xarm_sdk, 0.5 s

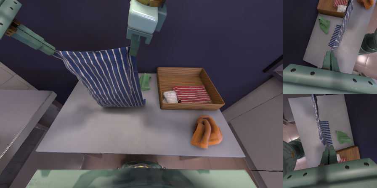R 421 23 1201, 26 25 -93, 96 -5 26, 2. L 423 269 1202, 30 -34 -89, -95 -9 -29, 1. Base. Head 0 52. Camera 153 0 1337, 62 0 -79, 0 -100 0
right.set_servo_cartesian([420.5, 22.5, 1200.7, 164.4, -14.9, 91.4])
right.set_gripper_position(15)
left.set_servo_cartesian([423.1, 269.5, 1202.3, -162.1, -20.6, -91.2])
left.set_gripper_position(11)
base.move(0.0, 0.0, 0.0)
head.move(0.0, 52.0)

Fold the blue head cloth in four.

right.set_servo_cartesian([376.1, 23.8, 1156.5, 172.5, -14.3, 90.5])
right.set_gripper_position(43)
left.set_servo_cartesian([379.6, 269.7, 1157.9, -171.5, -20.3, -89.7])
left.set_gripper_position(0)
base.move(0.0, -0.1, 0.0)
head.move(0.1, 52.0)
